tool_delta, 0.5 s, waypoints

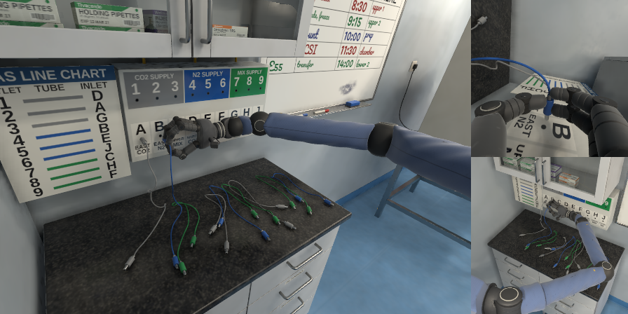R -205 344 713, -85 7 -51, 0 -99 -14, 5, tips 0 -16 158, 15 10 160, -15 13 160. Base. Camera 644, 3 47 88, 100 -7 0

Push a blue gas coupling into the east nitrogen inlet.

R496498501500499500495t500514492i500488494m500488494 B500500500
